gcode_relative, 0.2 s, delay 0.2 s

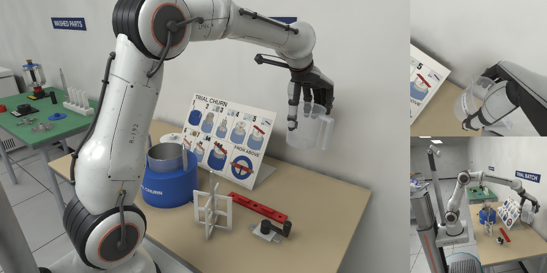R 736 -97 285, 0 -4 -100, 100 -7 0, 104, tips 22 2 179, 30 125 178, 5 129 179, -18 123 173, -39 124 155. Base. Camera -113 -390 641, 69 58 -44, 63 -78 -3

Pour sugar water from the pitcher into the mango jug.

G91 G1 X3.1 Y-4.5 Z-38.4 A0.0 B-0.1 C-4.5 S89.0
